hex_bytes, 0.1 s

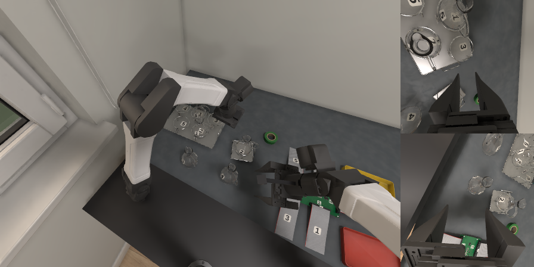R 185 568 177, -35 90 25, 13 -21 97, 75. L 85 594 489, 20 91 38, 51 -42 75, 32. Camera 1493, 0 84 54, 100 0 0

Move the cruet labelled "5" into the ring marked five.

8008008008008008000008DE81382480A804801945
